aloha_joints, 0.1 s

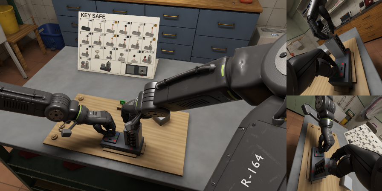R joints 135 24 -143 122 79 -15 49, 450 -41 143, -1 -1 -100, 62 78 -1, 19, tips 11 24 104, 20 56 105, 6 56 105, -8 34 49, -18 34 44. L joints 95 47 -120 115 86 -11 7, 452 42 59, -2 -32 -95, -48 84 -27, 0, tips 15 -40 101, 14 -47 105, 5 -37 57, -8 -34 51, -18 -33 46. Torso joints 723. Base. Camera 82 -174 638, 70 18 -69, 24 -97 -1
[1.651, 0.819, -2.093, 2.003, 1.501, -0.196, 0.115, 0.00, 0.015, -0.040, 0.101, 0.014, -0.047, 0.105, 0.005, -0.037, 0.057, -0.008, -0.034, 0.051, -0.018, -0.033, 0.046, 2.352, 0.426, -2.504, 2.131, 1.385, -0.261, 0.860, 0.24, 0.011, 0.024, 0.104, 0.020, 0.056, 0.105, 0.006, 0.056, 0.105, -0.008, 0.034, 0.049, -0.018, 0.034, 0.044, 0.723, 0.000, 0.000, 0.000]

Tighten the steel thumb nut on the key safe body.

[1.643, 0.815, -2.099, 1.994, 1.508, -0.195, 0.102, 0.00, 0.015, -0.048, 0.098, 0.016, -0.031, 0.098, 0.005, -0.037, 0.054, -0.008, -0.034, 0.050, -0.018, -0.034, 0.045, 2.206, 0.490, -2.265, 2.210, 1.064, -0.775, 1.522, 0.06, 0.014, 0.040, 0.099, 0.018, 0.047, 0.102, 0.005, 0.048, 0.102, -0.008, 0.035, 0.047, -0.018, 0.035, 0.043, 0.723, 0.000, 0.000, 0.000]
